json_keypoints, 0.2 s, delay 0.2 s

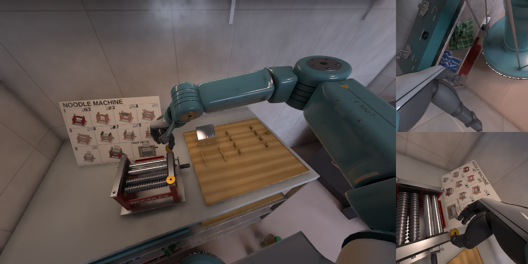R 487 -7 1005, 0 0 -100, 81 59 0, 37, tips 15 21 124, 24 73 125, 7 73 125. L 25 337 610, -38 27 -89, -88 21 43, 96, tips 15 12 123, 21 -106 124, 4 -106 125. Base. Head -17 44. Camera 150 -25 1360, 69 -22 -69, -30 -95 0
{"right": {"points": [487.2, -6.4, 1124.9, 463.9, -23.9, 1005.0, 510.3, 10.0, 1004.8], "thumb": [14.8, 20.7, 124.2], "index": [23.6, 73.1, 125.1], "middle": [6.5, 73.3, 125.3]}, "left": {"points": [70.3, 304.4, 716.5, -25.8, 348.5, 635.4, 75.9, 324.6, 584.9], "thumb": [15.2, 12.0, 123.1], "index": [21.2, -105.7, 124.2], "middle": [4.1, -106.2, 125.3]}, "base": [0.0, 0.0, 0.000], "head": [-0.302, 0.759]}

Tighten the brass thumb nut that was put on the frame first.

{"right": {"points": [494.0, -14.7, 1121.8, 471.6, -33.5, 1001.9, 516.1, 2.9, 1001.7], "thumb": [14.8, 21.4, 124.2], "index": [23.6, 73.3, 125.1], "middle": [6.3, 72.6, 125.2]}, "left": {"points": [70.4, 304.2, 716.3, -25.6, 348.3, 635.1, 76.0, 324.4, 584.6], "thumb": [15.1, 12.0, 123.1]}, "base": [-0.1, -0.1, 0.000]}
